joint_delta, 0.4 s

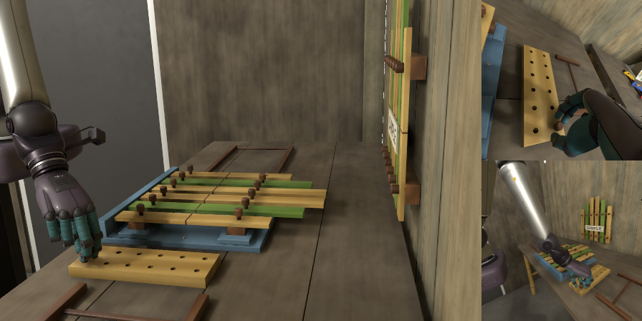R joints 40 33 0 129 -9 -19 4, 395 -243 40, 0 0 -100, 82 -57 0, 22, tips 15 28 124, 24 66 125, 6 65 126, -10 40 66, -21 39 60. Torso joints 649. Base. Camera 837 -834 362, -25 93 -26, 97 25 -5

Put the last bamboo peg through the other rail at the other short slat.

R500500500500500500500485t500508500i500493500m500491499r500500500l500500500
